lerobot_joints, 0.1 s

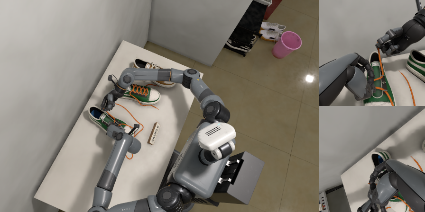R joints 41 46 -43 80 -73 59 -106, 579 -13 179, -26 96 -14, 54 3 -84, 0, tips 17 41 108, 24 50 109, 6 45 64, -14 43 56. L joints 58 58 -69 126 -155 68 -65, 496 11 121, 22 -44 -87, -96 -28 -10, 0, tips 17 -39 107, 24 -50 108, 6 -44 69, -13 -41 61. Torso joints 657. Base. Camera 238 274 1452, 8 -35 -93, -86 -50 11
{"right_j1.pos": 41.5, "right_j2.pos": 46.5, "right_j3.pos": -42.9, "right_j4.pos": 79.6, "right_j5.pos": -73.0, "right_j6.pos": 58.7, "right_j7.pos": -106.5, "right_grip.pos": 0, "right_thumb_x.pos": 17.2, "right_thumb_y.pos": 40.9, "right_thumb_z.pos": 107.6, "right_index_x.pos": 24.2, "right_index_y.pos": 50.3, "right_index_z.pos": 108.6, "right_middle_x.pos": 5.6, "right_middle_y.pos": 44.8, "right_middle_z.pos": 63.7, "right_ring_x.pos": -13.6, "right_ring_y.pos": 43.2, "right_ring_z.pos": 56.1, "left_j1.pos": 58.4, "left_j2.pos": 57.7, "left_j3.pos": -68.6, "left_j4.pos": 125.5, "left_j5.pos": -154.8, "left_j6.pos": 68.2, "left_j7.pos": -65.2, "left_grip.pos": 0, "left_thumb_x.pos": 16.5, "left_thumb_y.pos": -39.4, "left_thumb_z.pos": 106.8, "left_index_x.pos": 24.2, "left_index_y.pos": -50.4, "left_index_z.pos": 108.2, "left_middle_x.pos": 5.6, "left_middle_y.pos": -44.0, "left_middle_z.pos": 68.6, "left_ring_x.pos": -13.3, "left_ring_y.pos": -41.1, "left_ring_z.pos": 60.7, "t1.pos": 657.4, "forward.pos": 0.0, "left.pos": 0.0, "turn_left.pos": 0.0}

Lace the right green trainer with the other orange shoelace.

{"right_j1.pos": 41.5, "right_j2.pos": 46.5, "right_j3.pos": -42.9, "right_j4.pos": 79.6, "right_j5.pos": -73.1, "right_j6.pos": 58.7, "right_j7.pos": -106.3, "right_grip.pos": 0, "right_thumb_x.pos": 18.2, "right_thumb_y.pos": 46.3, "right_thumb_z.pos": 104.6, "right_index_x.pos": 24.3, "right_index_y.pos": 45.3, "right_index_z.pos": 105.6, "right_middle_x.pos": 5.6, "right_middle_y.pos": 44.9, "right_middle_z.pos": 63.7, "right_ring_x.pos": -13.4, "right_ring_y.pos": 43.3, "right_ring_z.pos": 56.1, "left_j1.pos": 56.9, "left_j2.pos": 57.5, "left_j3.pos": -67.1, "left_j4.pos": 125.3, "left_j5.pos": -154.5, "left_j6.pos": 68.5, "left_j7.pos": -61.4, "left_grip.pos": 0, "left_thumb_x.pos": 16.5, "left_thumb_y.pos": -38.4, "left_thumb_z.pos": 106.8, "left_index_x.pos": 24.2, "left_index_y.pos": -52.4, "left_index_z.pos": 108.2, "left_middle_x.pos": 5.6, "left_middle_y.pos": -44.0, "left_middle_z.pos": 70.6, "left_ring_x.pos": -13.3, "left_ring_y.pos": -41.1, "left_ring_z.pos": 62.7, "t1.pos": 657.4, "forward.pos": 0.0, "left.pos": 0.0, "turn_left.pos": 0.0}
